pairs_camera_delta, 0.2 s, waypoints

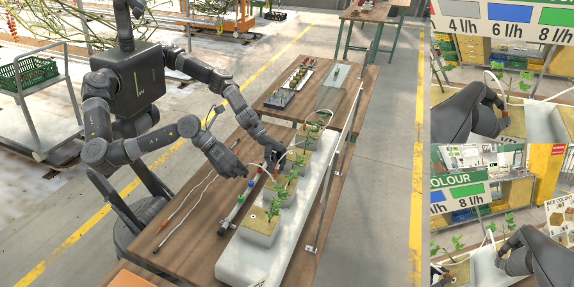R 91 82 1028, 60 48 64, 41 51 -76, 0, tips 15 39 125, 16 56 127, 6 44 68, -10 41 60, -22 40 55. L 220 98 1176, -2 99 -10, -100 -2 5, 0, tips 15 -36 124, 17 -58 125, 7 -44 65, -10 -41 58, -21 -41 53. Base. Camera 917, -1 -83 -56

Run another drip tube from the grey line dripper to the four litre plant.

R: position x=+0 y=+0 z=+0 grip=+1 thumb thumb_x=+1 thumb_y=+10 thumb_z=-3 index index_x=+2 index_y=-11 index_z=-3 middle middle_x=+0 middle_y=+0 middle_z=+0 ring ring_x=+0 ring_y=+0 ring_z=+0 little little_x=+0 little_y=+0 little_z=+0 | L: position x=+0 y=+2 z=+0 thumb thumb_x=+3 thumb_y=-21 thumb_z=-8 index index_x=+3 index_y=+23 index_z=-10 middle middle_x=+0 middle_y=-1 middle_z=-2 ring ring_x=+0 ring_y=-1 ring_z=-2 little little_x=+0 little_y=-1 little_z=-2
